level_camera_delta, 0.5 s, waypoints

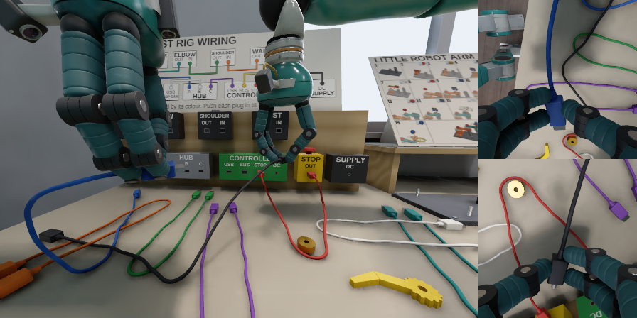R 82 39 293, 7 99 9, -84 0 54, 9, tips 0 -13 145, 12 13 146, -12 12 146. L -80 24 143, 11 99 2, -12 0 99, 8, tips 0 12 144, 12 -13 146, -12 -13 146. Base. Head -9 9. Camera 169, 0 16 99, 100 0 0

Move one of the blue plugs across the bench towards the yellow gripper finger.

R500500500500500500491t500518492i500487494m500486494 L553549468499540500492t500482491i500514494m500515493
